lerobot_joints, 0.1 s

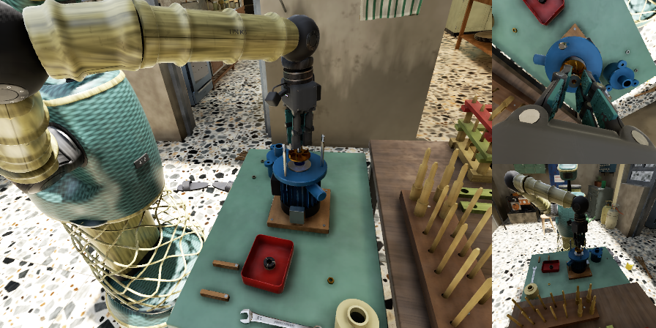R joints 129 15 63 92 -52 -77 23, 715 81 249, 0 0 -100, -65 76 0, 19. Torso joints 448. Camera 891 -493 597, -42 71 -57, 89 43 -13
{"j1.pos": 129.2, "j2.pos": 15.3, "j3.pos": 63.3, "j4.pos": 92.1, "j5.pos": -51.8, "j6.pos": -77.3, "j7.pos": 22.6, "grip.pos": 17, "t1.pos": 447.8}

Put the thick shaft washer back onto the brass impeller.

{"j1.pos": 129.0, "j2.pos": 15.3, "j3.pos": 63.1, "j4.pos": 92.2, "j5.pos": -52.0, "j6.pos": -77.0, "j7.pos": 22.6, "grip.pos": 10, "t1.pos": 447.8}
